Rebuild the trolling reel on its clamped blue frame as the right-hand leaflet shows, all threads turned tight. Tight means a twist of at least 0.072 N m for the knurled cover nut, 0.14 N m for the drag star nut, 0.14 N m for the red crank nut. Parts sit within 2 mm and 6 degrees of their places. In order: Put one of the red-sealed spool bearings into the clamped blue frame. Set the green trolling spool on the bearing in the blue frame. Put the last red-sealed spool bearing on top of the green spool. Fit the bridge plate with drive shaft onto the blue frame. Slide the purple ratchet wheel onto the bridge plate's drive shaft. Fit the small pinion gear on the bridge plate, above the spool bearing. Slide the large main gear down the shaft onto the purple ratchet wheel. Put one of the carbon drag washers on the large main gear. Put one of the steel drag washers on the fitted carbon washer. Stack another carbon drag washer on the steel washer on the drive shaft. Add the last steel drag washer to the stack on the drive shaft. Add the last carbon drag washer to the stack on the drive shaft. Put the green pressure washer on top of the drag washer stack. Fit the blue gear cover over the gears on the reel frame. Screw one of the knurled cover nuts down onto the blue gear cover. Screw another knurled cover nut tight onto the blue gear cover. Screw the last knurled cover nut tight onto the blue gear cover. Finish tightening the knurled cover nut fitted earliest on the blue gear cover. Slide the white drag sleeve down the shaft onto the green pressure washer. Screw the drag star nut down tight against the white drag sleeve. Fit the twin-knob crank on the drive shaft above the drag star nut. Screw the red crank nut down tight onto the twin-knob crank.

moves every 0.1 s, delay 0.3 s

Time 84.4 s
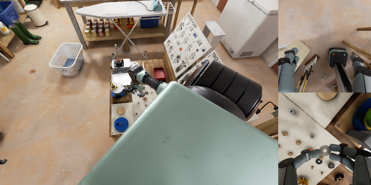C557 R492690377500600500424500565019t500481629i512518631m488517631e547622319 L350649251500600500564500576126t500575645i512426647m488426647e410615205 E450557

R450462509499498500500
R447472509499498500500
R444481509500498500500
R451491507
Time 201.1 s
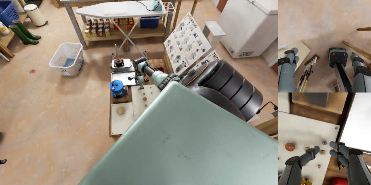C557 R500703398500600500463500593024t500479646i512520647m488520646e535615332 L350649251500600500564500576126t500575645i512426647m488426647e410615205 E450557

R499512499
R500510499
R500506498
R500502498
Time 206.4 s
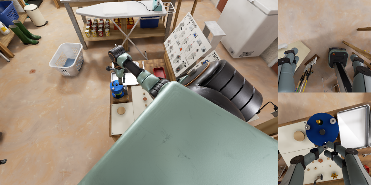C557 R471674385500600500507500600002t500489645i512512647m488505645e526618326 L350649250500600500564500576126t500575645i512426647m488426647e410615205 E450557

R501502498505500501500
R501503497506500501500
R501503498
R501504499
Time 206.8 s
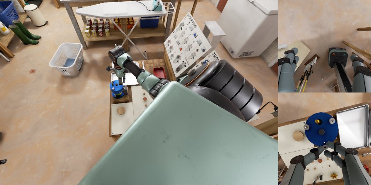C557 R471674385499600503507497600002t500489645i512512647m488505645e527619325 L350649250500600500564500576126t500575645i512426647m488426647e410615205 E450557

R501504499
R500504499
R500504499
R501503499501500500500
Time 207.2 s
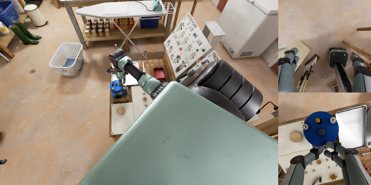C557 R471676385499600506507494600002t500489645i512512647m488505645e527620324 L350649251500600500564500576126t500575645i512426647m488426647e410615205 E450557

hold
R501500499
hold
hold
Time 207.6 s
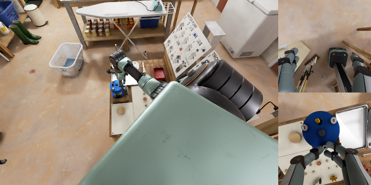C557 R471678385499600507507493600002t500489645i512512647m488505645e527621323 L350649251500600500564500576126t500575645i512426647m488426647e410615205 E450557

R504498506496500499500t500502499i500497499
R505496512493500499500t500501500i500500501
R496496513495500499500t500499500i500502500m500502500
R484497509498500500500t500500499i500505500m500503500
R483498498i500503500m500503500
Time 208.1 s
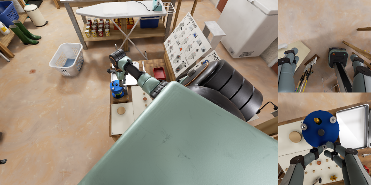C557 R472677387500600502506498600004t500486646i512511646m488505645e526618327 L350649251500600500564500576126t500575645i512426647m488426647e410615205 E450557

R490498489
R508499483t500506497
R520499481t500503499
R525499489t500501500
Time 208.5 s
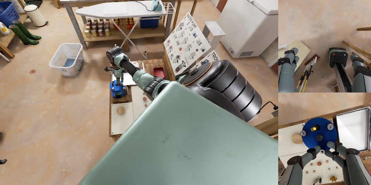C557 R467677386500600500506500600010t500484645i512514647m488509645e521617327 L350649251500600500564500576126t500575645i512426647m488426647e410615205 E450557

R522499501
R510500511t500499500i500491497
R493499519m500501500
R479499516t500499501i500498500m500504501
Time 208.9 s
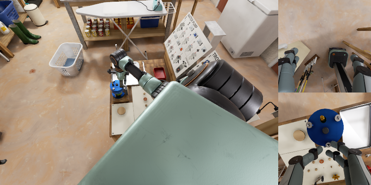C557 R475677383500600500506500600010t500487645i512519648m488509645e530620324 L350649250500600500564500576126t500575645i512426647m488426647e410615204 E450557

R475500507m500505501
R479498494t500499500i500501500m500504501
R484497487t500504499
R504499483
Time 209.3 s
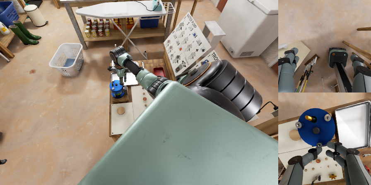C557 R471677388502600498506501600014t500481646i512514647m488511645e521616329 L349649251500600500564500576126t500575645i512426647m488426647e409615205 E450557

R520500483
R526499491
R523498502i500499500
R511500511t500499500i500492498m500499500
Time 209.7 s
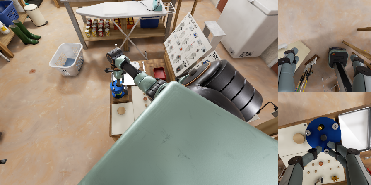C557 R471677382500600500506500600014t500485645i512515647m488516647e527620324 L350649250501600500564500576126t500575645i512426647m488426647e411615204 E450557

R494499518
R479499516i500498500
R474500507
R479499494
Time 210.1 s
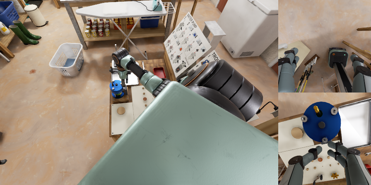C557 R472677388500600500507500600012t500485645i512514646m488514646e526618328 L349649251500600500564500577126t500575645i512426647m488426647e409615205 E450557

R488497487t500507498
R509499482t500506498
R522499482t500502500
R526499491
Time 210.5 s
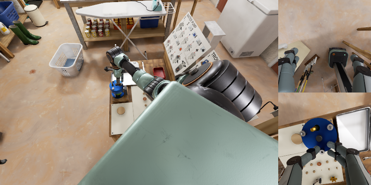C557 R467677386500600500506500600014t500483646i512514647m488514646e521617327 L350649251500600500564500576126t500575645i512426647m488426647e410615205 E450557

R523499503i500498499
R511500511i500492497
R493499518i500494498
R479499516i500498500
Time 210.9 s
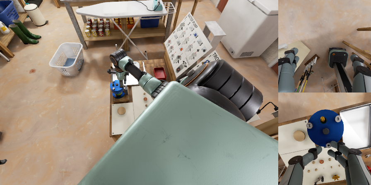C557 R475677383500600500506500600014t500485646i512519648m488514646e531620324 L350649250500600500564500576126t500575645i512426647m488426647e411615204 E450557

R475500507i500500501
R480498495t500501499i500501500
R486497487
R507499483t500506498
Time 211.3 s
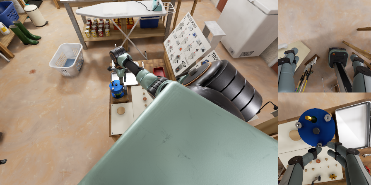C557 R470678388501600498506502600018t500479647i512514647m488514646e521616329 L349649251500600500564500576126t500575645i512426647m488426647e409615205 E450557

R520500483
R523499494t500501500
R517499506t500499501
R511500506t500499500i500493498
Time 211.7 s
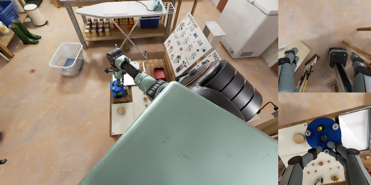C557 R471677382500600500506500600014t500485645i512516647m488516647e527620324 L350649250501600500564500576126t500575645i512426647m488426647e411615204 E450557

hold
Ri500498500
hold
Ri500501500
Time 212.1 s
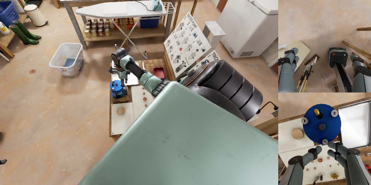C557 R474677385500600500506500600013t500484645i512514646m488514646e528619326 L350649250500600500564500576126t500575645i512426647m488426647e410615205 E450557

hold
R500499503
R497499509
R490499512
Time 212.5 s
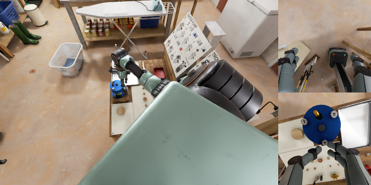C557 R474677385500600500506500600013t500484645i512514646m488514646e529619326 L350649251500600500564500576126t500575645i512426647m488426647e410615205 E450557

R481499509
R479498500t500501500
R482497491
R499499484t500509498
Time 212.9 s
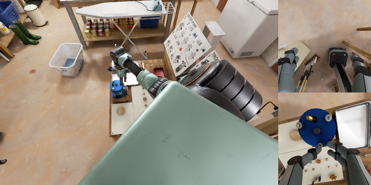C557 R471678388501600499506501600018t500479646i512515646m488514646e522617329 L349649251500600500564500576126t500575645i512426647m488426647e409615205 E450557

R516500481t500503499
R525499486
R525498496t500499500
R518500507i500495499m500499500
